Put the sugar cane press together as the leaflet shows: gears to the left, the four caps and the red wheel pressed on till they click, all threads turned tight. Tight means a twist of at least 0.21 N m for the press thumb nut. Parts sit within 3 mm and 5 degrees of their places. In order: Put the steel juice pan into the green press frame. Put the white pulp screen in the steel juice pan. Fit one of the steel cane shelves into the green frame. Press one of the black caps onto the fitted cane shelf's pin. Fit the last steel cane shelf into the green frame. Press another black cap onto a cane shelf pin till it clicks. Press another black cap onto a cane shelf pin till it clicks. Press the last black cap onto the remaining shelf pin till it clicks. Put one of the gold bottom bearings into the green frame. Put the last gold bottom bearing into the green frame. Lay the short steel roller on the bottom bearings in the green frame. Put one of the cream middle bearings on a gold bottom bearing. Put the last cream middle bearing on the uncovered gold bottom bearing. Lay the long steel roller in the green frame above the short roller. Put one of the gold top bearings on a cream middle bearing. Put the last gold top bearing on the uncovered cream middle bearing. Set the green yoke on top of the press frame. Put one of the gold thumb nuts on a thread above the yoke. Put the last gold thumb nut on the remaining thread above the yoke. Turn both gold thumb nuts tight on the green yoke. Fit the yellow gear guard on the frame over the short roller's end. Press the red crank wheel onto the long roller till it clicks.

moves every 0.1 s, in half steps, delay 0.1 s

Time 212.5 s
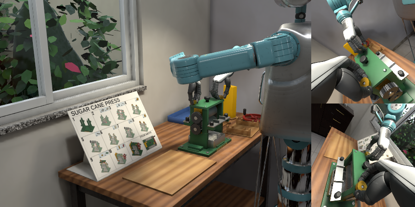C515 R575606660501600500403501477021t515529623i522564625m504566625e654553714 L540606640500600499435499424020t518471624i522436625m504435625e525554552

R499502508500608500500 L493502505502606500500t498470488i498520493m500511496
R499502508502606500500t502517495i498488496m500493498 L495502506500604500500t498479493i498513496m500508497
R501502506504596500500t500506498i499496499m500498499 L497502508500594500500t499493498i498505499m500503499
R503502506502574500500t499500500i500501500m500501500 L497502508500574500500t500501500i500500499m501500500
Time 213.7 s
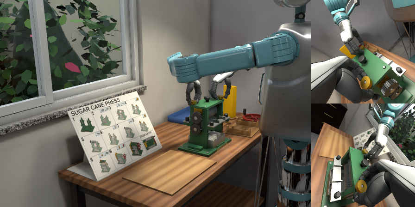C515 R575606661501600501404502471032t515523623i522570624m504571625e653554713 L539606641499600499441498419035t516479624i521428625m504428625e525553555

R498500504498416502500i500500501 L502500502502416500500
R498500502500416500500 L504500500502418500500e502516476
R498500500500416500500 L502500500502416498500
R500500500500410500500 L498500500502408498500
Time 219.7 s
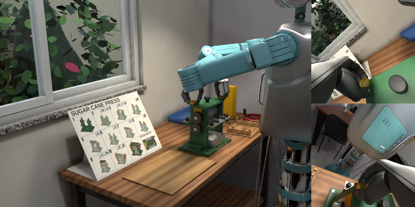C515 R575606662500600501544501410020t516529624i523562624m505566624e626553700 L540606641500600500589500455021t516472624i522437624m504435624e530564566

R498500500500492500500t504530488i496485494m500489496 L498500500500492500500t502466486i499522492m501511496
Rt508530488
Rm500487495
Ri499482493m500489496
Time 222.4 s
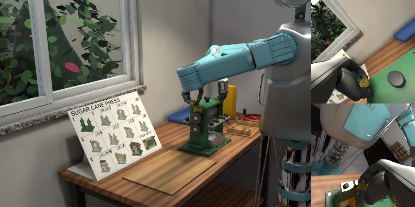C515 R576606661500600499510499401019t515529624i522560624m503567626e637554707 L540606641500600500587500451022t515472624i522437625m505434625e529563563

R496500500500504500500t508528489i498486494m501486494 L496500496500514500500
R494500499502506500500t503511497i499495498m500494498 L495500493500526500500t503468487i499519493m500512495
Rt500499500i500501500m500501500 L495500493500532502500t505455476i498528487m500517493
Rt500499500m500501500 L495500493500532502500t504454475i498529486
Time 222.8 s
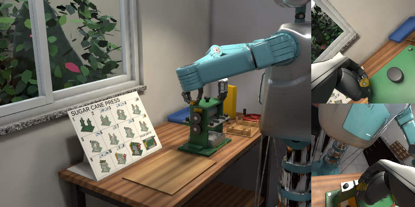C515 R576606661501600500508500400021t514528624i522561624m503567626e637554707 L540606641500600500580500440021t517472624i522437625m504435625e528562560

R496500500t500499500i500501500m500501500 L492500495500532500500m500518493
Rt501499500i500501500m500502500 L492500495500532500500
Rt501495500i500505500m500504500 L492498495500534500500t501457477m501516493
Rt501493500i499508500m501506499 L492500495500534500500t499460480i499527488m502514493
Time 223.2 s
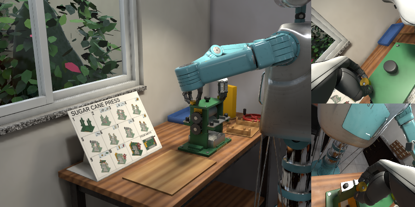C515 R576606661500600500508500400026t514526624i522564625m503570626e637554707 L540606641500600500563500423019t519470624i520437625m502436625e527561554

Rt500496500i499509500m501503499 L492500497500532500500t497463483i500524490m503512494
Rt500499500i499505500m501500499 L492498497500532500500t496466485i499522491m502511495e494482477
Ri500501500m500498500 L492498499500532500500t496468487i496519493
L490500499500532500500t497470488i495517493
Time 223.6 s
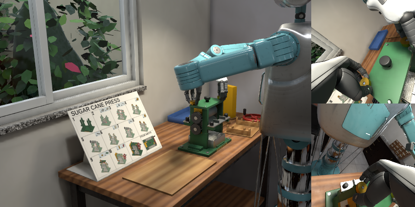C515 R576606661500600500508500400037t515521624i521573625m504573625e637554707 L540606641500600500540500408020t517471624i524438625m504435625e525558549

L490500499500532502500t498471489i496517494m501512496
L488500499500532502500i497517494m501511496
L488500499500532500500t498470488
L488500499500532500500i498518493
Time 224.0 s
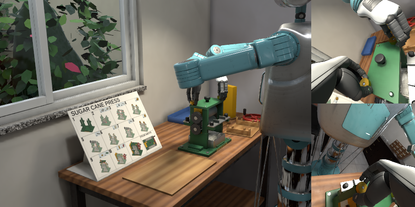C515 R576606661500600500508500400036t515521624i521572625m504572625e637554707 L540606641500600500520500402020t517472624i522437625m504435625e525557547

L488500501500532502500t498469487i498519492m501512495
L488498501502530502500t498467486i498520492
L488498501502520502500
Lt498465485i499521491m501513495
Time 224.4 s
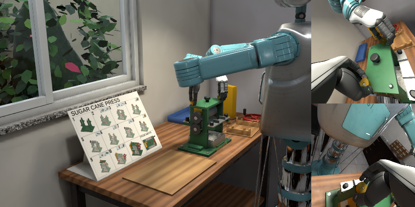C515 R576606661500600500508500400036t515521624i521572625m504572625e637554707 L540606641500600500497500400020t517472624i521437625m503436625e525555546

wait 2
Lt497465485
hold
R494502499
Lt497466486
hold
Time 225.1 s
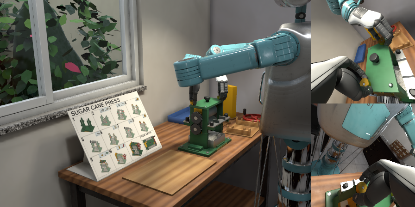C515 R576606661500600500508500400036t515521624i521572625m504572625e637554707 L541606641500600500495500400020t517472624i520437625m503436625e525555546

hold
L488500501500514500500t497482495i500510497m501506498
L490500501500532500500t500499500i500500501m500500501
L490500501500550502500t500501500i500499500m500499500
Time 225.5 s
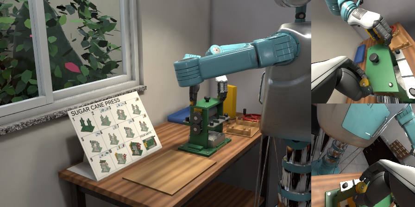C515 R576606661500600500508500400036t515521624i521572625m504572625e636554707 L540606641500600500491500400020t517472624i521437625m503436625e525555546

L492502501500564502500t499500500
L494502501500578500500m500500499
L496500500500590500500t498497499
L500500500500596500500t498494499i500505499m501501500
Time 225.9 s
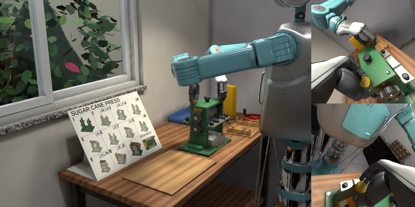C515 R575606661500600500508500400036t515521624i521572625m504572625e636554707 L539606641499600500449499414026t518475625i521433626m503435625e525555550

L502500500500596500500t499488497i500510497m501503499
L500500500500596500500t501480494i500516495m501506498e522492592
L500500500500594500500t502482495i500514496
L500500500500584500500t501495499i500504499m500501500
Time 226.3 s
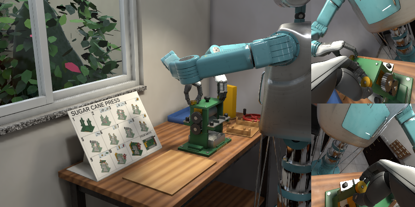C515 R575606661500600500508500400036t515521624i521572625m504572625e636554707 L539606641500600500403500477022t516472624i521433626m504436625e530555573

L500498498500564502500t500502500i499499500m500498500
L500498498498508502500t500502500i499498500m500497500e503494508
L500500498498450502500t500503500i500498500m500497500
L498500498500412502500t500502500i500497500m500497500e464506410
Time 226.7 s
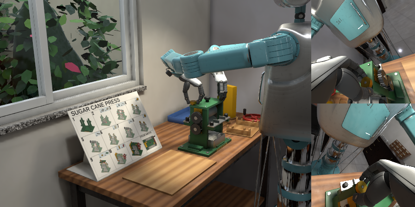C515 R575606661500600500508500400036t515521624i521572625m504572625e636554707 L539606641500600500400500507026t516475625i520432626m504435625e533554579

L498500500502394500500t500504500i500496500m500496500
L500500500502388498500m500496500
L502500500502390498500i500498500
L502500500502398498500
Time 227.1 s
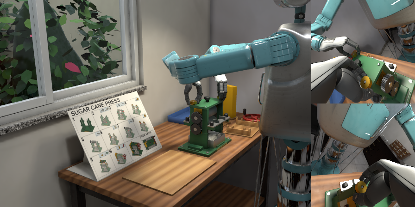C515 R575606661500600500508500400036t515521624i521572625m504572625e636554707 L539606641499600499420499440034t516478624i520428626m504430625e526556559

L502500500502406498500t499500500i501500500
L502500500502412500500
L502500500502414500500
L502500500502414498500
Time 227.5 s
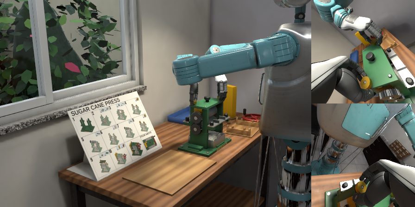C515 R575606661500600500508500400036t515521624i521572625m504572625e636554707 L539606641499600499487499401035t515479624i521427626m504429625e524554546

L500500500500408498500
L498498502500398500500i499500500
L498498502502392502500
L500500502502390502500t500498500i500503500m500501501
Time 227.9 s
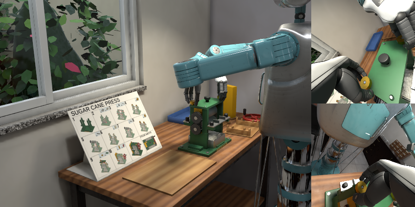C515 R575606661500600500508500400036t515521624i521572625m504572625e636554707 L539606640501600499546499411035t515479624i521427626m504429625e525557550

L500500502500400500500t500495500i500506500m500504501e524524587
L502500500498414500500t500495500i500506500
L502500500498444502500t500499500i500506500m500506500
L500500500498476502500t501491498i500505499m500502499
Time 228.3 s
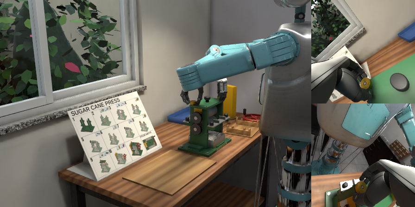C515 R575606661500600500508500400036t515521624i521572625m504572625e636554707 L539606641501600501594500465029t515476625i521432626m504432626e530563566

Lt502476492i500515495m500506497
Lt503469489i499518493m501508496
L500500500500502500500t503468487i499519492m501509496
L498500500500528500500t503466485i498522491m501510496
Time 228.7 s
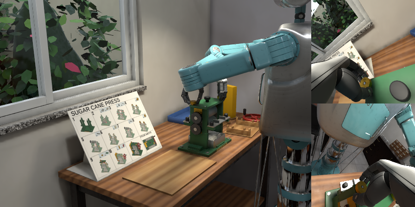C515 R575606661500600500508500400036t515521624i521572625m504572625e636554707 L539606641500600500597500475022t516472624i521435625m504435625e531564569

L498500498500560500500t504465485
L498500498500586500500t503466485e473472425
L498500498498600500500t501469487i500520492m500508496
L498498500500586500500t498473490i501517494m500506498
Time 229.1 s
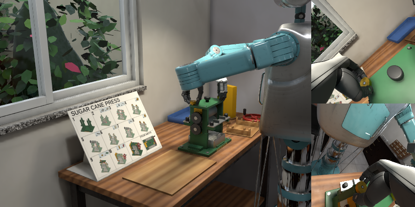C515 R575606661500600500508500400036t515521624i521572625m504572625e636554707 L540606641500600500574500433021t519471624i519435625m504436624e528561559

L496498500502558500500t496478492i501515495m500504498
L496498500502540500500t494480493
L500500500500496500500t493481494i500514496m501503499
hold
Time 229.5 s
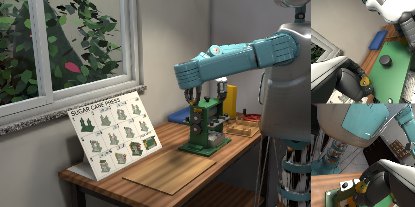C515 R575606661500600500508500400036t515521624i521572625m504572625e636554707 L540606641500600500544500410021t521471623i521434625m504436624e525558549

Lt493481494
hold
hold
L496500500500516500500t494479492i499514495m500506498
L494500499500530500500t496467485i499522490m500510496
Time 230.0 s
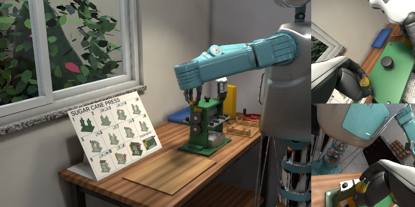C515 R575606661500600500508500400036t515521624i521572625m504572625e636554707 L540606641500600500552500414022t519471624i521435625m504435624e526559551

L492500499500534500500t498460479i499527487m501513494
L490500499500534500500t498457478i499530486m501515494
L490498499500534500500
L492498501500532500500
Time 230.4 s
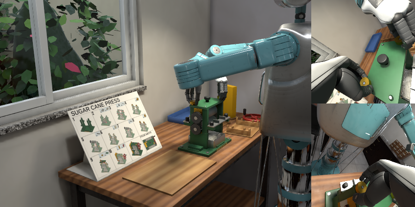C515 R576606661500600500508500400036t515521624i521572625m504572625e636554707 L540606641500600500531500405020t521470623i521435624m504436624e525557547

L492500501502526500500t495457477
L492500501502518500500
L492498499500514500500t492457477m501512495
L498500500500500500500
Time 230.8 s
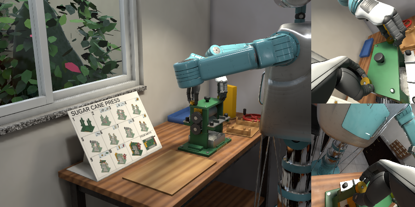C515 R576606661500600500508500400036t515521624i521572625m504572625e636554707 L540606641501600500514500401019t523470624i521436624m504438624e525556546

hold
Lt491458477
hold
hold
L498500500500500500500t490458478
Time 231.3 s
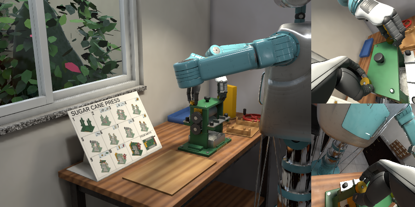C515 R576606661500600500508500400036t515521624i521572625m504572625e636554707 L540606641501600500515500401019t522470624i521436625m504437624e525556546

hold
hold
Lt490458477i499529487m502514494
hold
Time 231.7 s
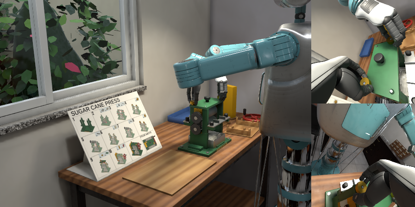C515 R575606661500600500508500400036t515521624i521572625m504572625e636554707 L540606641501600500517500401019t521470624i521436625m503436624e525556546

R500488500t500494500i500506500m500506500 Lt495475490i500517494m501508497
R500460500500504500500t500489500i500512500m500512500 L496500502500504500500t500498500i501502500m499502500
R500438502500512500500t500484500i500516500m500516500 L494500501t501501500i501499500m499500500
R504426504500524500500t500482500i500517500m500517500 L496502500500504500500t499501500i500498500m500499500
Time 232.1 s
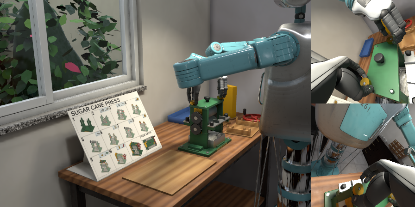C515 R575601661500600500505500400051t515514624i521580625m504580625e637552707 L540606641501600500516500401022t522472624i521435625m503436625e525556546

R507430509500534500500t500482500i500516500m500517500 L498492500t498499499i500500499
R509442513500538500500i500512500e540466522 L498472500t498500500i500499500m500499500
R512456519498538500500e544470520 L496454496500504500500t497507500i500494500m500493500
R514466525498538500500 L492448481500510500500t495513500i500486500m500488500
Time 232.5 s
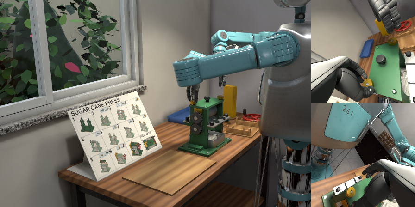C515 R577587663500600500480500402090t515494624i521600625m504599625e643545712 L539602641501600500515500401025t521474624i521433625m503434625e524555546

R515476530500538500500 L484450458500514500500t495516500i500482500m500483500
R515484532500538500500 L472454431500518500500i500487500
R515490536500538500500 L462464414500518500500i500495500m501493500
R514494539500538500500 L458482406500518500500
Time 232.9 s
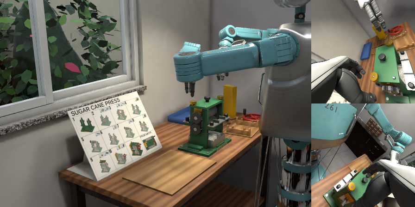C515 R580582670500600500453500412092t515493624i521601625m504600625e654542715 L535592630500600500503500400058t516489624i521415625m503417625e524549536

R514498543500538500500 L457500402500518500500t499501500
R516502548500538500500 L457514402498518500500
R516506550500538500500 L455522403498516500500
R515510552500538500500 L454528405498516498500
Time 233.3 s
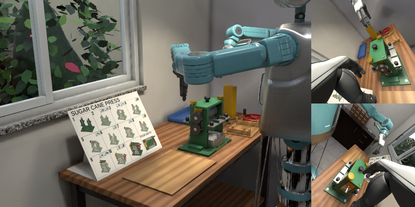C515 R584582680500600500430500429092t515493624i521601625m504600625e666541717 L525592609500600500490500400060t515491624i521415625m504416625e529547516

R515512554500536500500 L452532405498516500500
R515514556500536500500e544494498 L450530407500516500500
R515516558500538500500 L450526409500514500500
R513516557500538500500 L450520413498514500500
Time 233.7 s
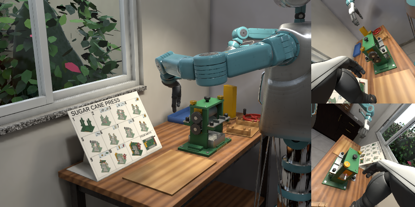C515 R587585691500600500413500451092t515493624i521601625m504600625e676541717 L515598588501600501479501402060t515491624i521415625m504416625e536545502

R515518560500538500500 L457514426498512502500
R514518562500538500500 L469508449500508502500
R514518562502538500500 L483504470
R514518562502538500500 L493500487498502500500
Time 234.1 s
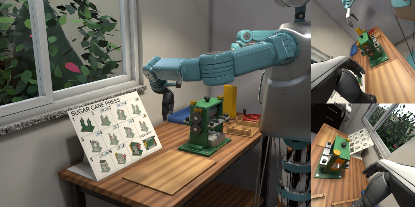C515 R590588704500600499402500478092t515493624i521601625m504600625e684541716 L507601574500600501472501404060t515491624i521415625m504416625e540544497

R514520562500538500500
R514522562500538500500
R514520562502538500500
R514520562502538500500
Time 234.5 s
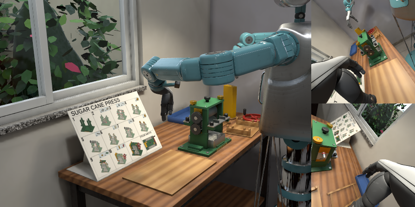C515 R593593718500600499400500506092t515493624i521601625m504600625e689542715 L506601574500600500472500404060t515491624i521415625m504416625e540544497

R514520562500538500500
R516520562500538500500
R517520560500538500500
R517520560502538500500
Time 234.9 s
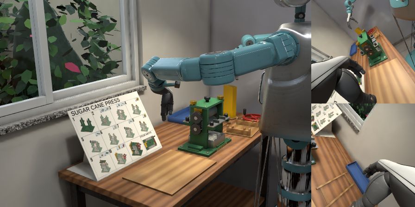C515 R597598733500600499407500538092t515493624i521601625m504600625e692543714 L506601574500600500472500404060t515491624i521415625m504416625e540544497

R517520558502538500500
R519520558500538500500
R519520558500538500500e496498502
R521518556502538500500
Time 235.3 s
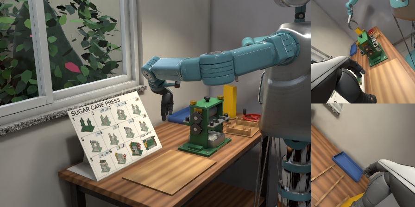C515 R601602745499600499422500563092t515493624i521601625m504600625e691544714 L506601574500600500472500404060t515491624i521415625m504416625e540544497

R521516556502536500500
R523518554500534500500
R520516548500530500500
R515512536502522500500
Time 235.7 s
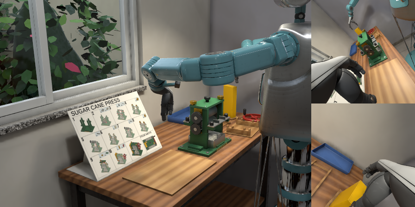C515 R606605756499600500438500579092t515493624i521601625m504600625e690544714 L506601574500600500472500404060t515491624i521415625m504416625e540544497

R510508521502514498500
hold
hold
hold
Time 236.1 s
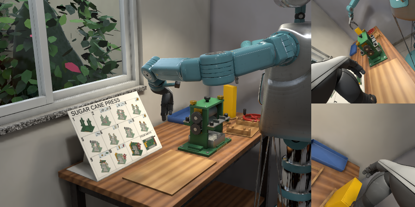C515 R607607760500600500446499584092t515493624i521601625m504600625e689545715 L506601574500600500472500404060t515491624i521415625m504416625e540544497

hold
hold
hold
R502500500
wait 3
R498522498498500500500
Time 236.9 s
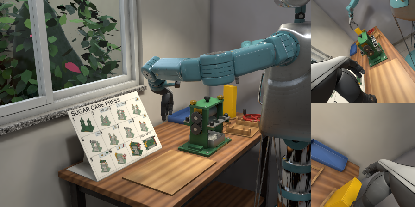C515 R607607760500600501445499584092t515493624i521601625m504600625e689545715 L506601574500600500472500404060t515491624i521415625m504416625e540544497

R496544496t500503500i500496500m500497500
R498550496t500509500i500491500m500492500
R500540498t500512500i500487500m500488500
R500522500t500506501i500496501m500498500
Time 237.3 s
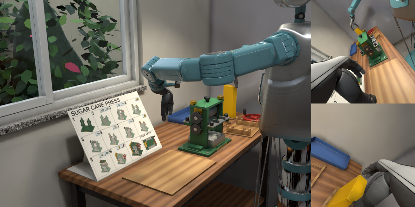C515 R607614759500600500445500584084t515497624i521596625m504597625e687547715 L506601574500600500472500404060t515491624i521415625m504416625e540544497

Rt501521500i499487501m500493500
Rt502540495i499475499m500488499
Rt504551488i499466495m501482498
Ri499466495
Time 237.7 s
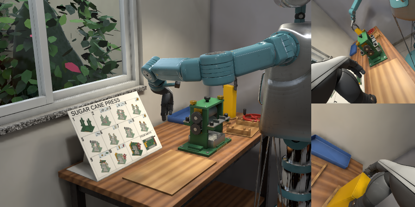C515 R607617759500600500445500584070t515505625i521590626m504591625e687548715 L506601574500600500472500404060t515491624i521415625m504416625e540544497

Rt504550487i499465494m501482497
Rm500482497
hold
R498496500t504549488i499467495m500483498
R500472500t503544490i499471496m500485498
R498442498t503540493i500474498m500487499
R495416489500498500500t502536494i500476498m500488499
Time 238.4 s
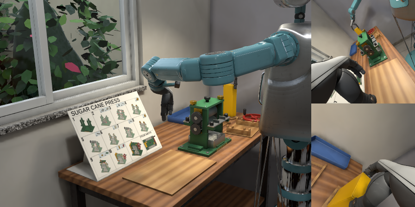C515 R607613759500600500446500584069t515505625i521589626m504590625e687548715 L506601574500600500472500404060t515491624i521415625m504416625e540544497

R488404473500494500500t502531496i500479499m501490499
R476406452500494500500t502528497i499481499e506472501
R466420433500494500500t502526497i499482499m500491499e492476503
R459434420500494500500t501525498i499483499m500492499e484484505
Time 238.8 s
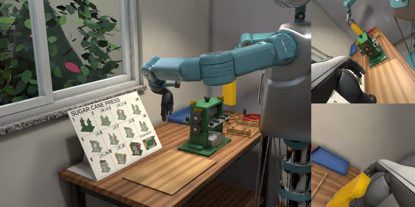C515 R602592749500600500442500582070t515505625i521590626m504590625e689541715 L506601574500600500472500404060t515491624i521415625m504416625e540544497

R456442414500494500500t502529497i499480499m500490499e469484507
R454448409500494500500t502530497 L500502500e500496498
R452452407498494500500t502531497
R452452407498494500500t502532496i500479498
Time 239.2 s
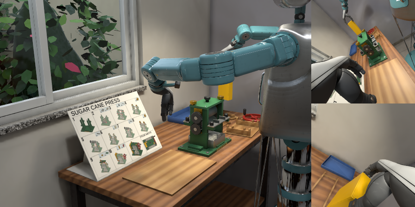C515 R594582733499600500439499579070t515505625i521589626m504590625e684539716 L506601574500600500472500404060t515491624i521415625m504416625e540544497

R454454407500494500500m500490499
R454454407500494500500t502533496
R452456407500494500500
R452456407500494500500t502530497i499480499e420472493
